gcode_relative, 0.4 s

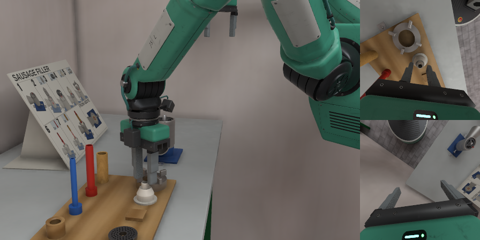R 573 74 369, 0 0 -100, 0 100 0, 110. L 256 584 70, -1 0 -100, -99 -17 1, 36. Camera -384 981 393, 77 -59 -25, -61 -80 2

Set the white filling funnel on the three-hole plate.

T1 G91 G1 X0.1 Y0.1 Z-0.1
T2 G91 G1 X-1.0 Y0.0 Z-11.6
